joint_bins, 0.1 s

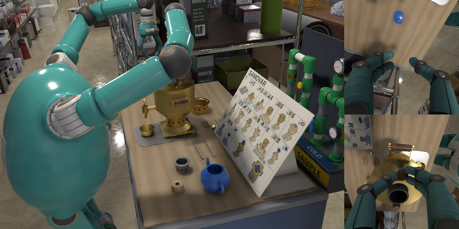R joints 118 46 -70 88 116 -103 -108, 423 -52 273, -5 0 -100, -100 0 5, 13, tips 0 -15 145, 12 14 146, -12 15 147. L joints 126 80 -93 95 -62 99 -131, 442 297 272, 0 0 -100, -99 -15 0, 30, tips 0 24 146, 12 -23 147, -12 -23 146. Torso joints 476. Base. Camera -4 -1137 727, 31 83 -46, 92 -38 -7

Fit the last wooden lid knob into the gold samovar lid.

127 129 128 131 127 130 128 0 128 128 128 128 128 128 128 128 128 128 128 128 128 128 128 128 61 128 128 128 128 128 128 128 128 128 128 128 128 128
